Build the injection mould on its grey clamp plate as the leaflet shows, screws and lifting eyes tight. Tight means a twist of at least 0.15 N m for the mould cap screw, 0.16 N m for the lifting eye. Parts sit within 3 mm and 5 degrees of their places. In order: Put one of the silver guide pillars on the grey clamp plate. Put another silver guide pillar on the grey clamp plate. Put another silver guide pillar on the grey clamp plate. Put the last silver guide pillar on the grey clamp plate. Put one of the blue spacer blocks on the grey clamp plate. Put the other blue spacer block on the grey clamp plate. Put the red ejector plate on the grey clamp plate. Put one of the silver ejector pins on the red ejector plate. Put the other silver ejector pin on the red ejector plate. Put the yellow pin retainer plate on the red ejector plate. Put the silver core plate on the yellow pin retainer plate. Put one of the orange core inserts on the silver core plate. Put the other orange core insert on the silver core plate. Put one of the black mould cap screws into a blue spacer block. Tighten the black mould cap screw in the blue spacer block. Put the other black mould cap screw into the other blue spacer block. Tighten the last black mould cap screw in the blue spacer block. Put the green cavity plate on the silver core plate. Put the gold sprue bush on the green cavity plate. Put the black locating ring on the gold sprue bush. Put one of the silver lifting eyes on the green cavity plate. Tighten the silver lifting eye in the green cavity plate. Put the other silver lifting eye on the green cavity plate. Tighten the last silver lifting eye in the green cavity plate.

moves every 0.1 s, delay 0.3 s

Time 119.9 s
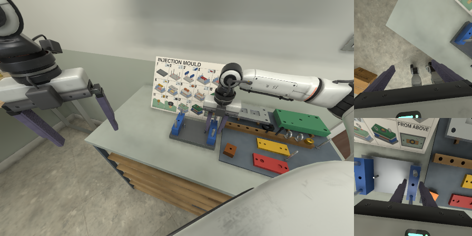C545 R541610343501600500595499468044e608545310 L436572307500600500592500539128e386519253

R531469486500477500500
R540477482499471500500
R544485478499467499500
R544493475499465499500
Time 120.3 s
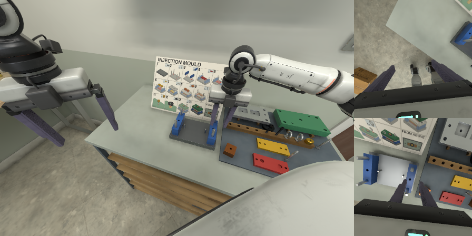C545 R546597341500600501598500480044e612542306 L436572307500600500592500539128e386519253

R543498473499464500500
R541500472499466500500
R537502474500469500500e517500451
R529511477499473499500e512502457
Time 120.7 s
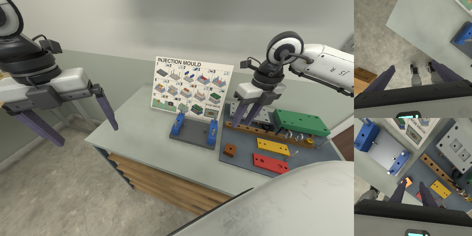C545 R564590331500600501596499527056e624539289 L436572307500600500592500539128e386519253

R523521480499478499500
R522530480499479499500
R523537479500479500500
R522537479500480500500
